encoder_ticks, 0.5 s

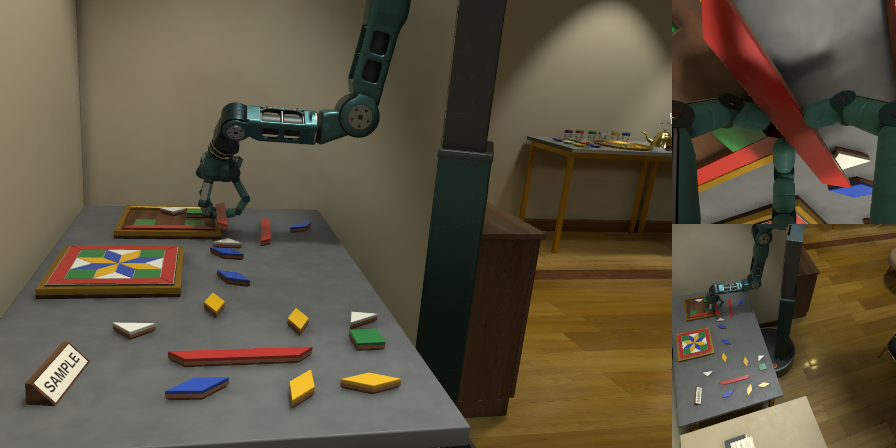R joints -24 3 88 -35 -72 -116, 426 86 37, 0 1 -100, -82 58 1, 27, tips 0 -21 135, 22 13 136, -17 10 135. Torso joints 802. Base. Camera -149 1350 419, 22 -94 -27, -97 -24 7
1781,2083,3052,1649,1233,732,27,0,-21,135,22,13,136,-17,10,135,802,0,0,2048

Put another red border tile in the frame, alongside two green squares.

1896,2134,2979,1678,1318,644,13,0,-18,133,13,7,131,-12,7,132,802,0,0,2048
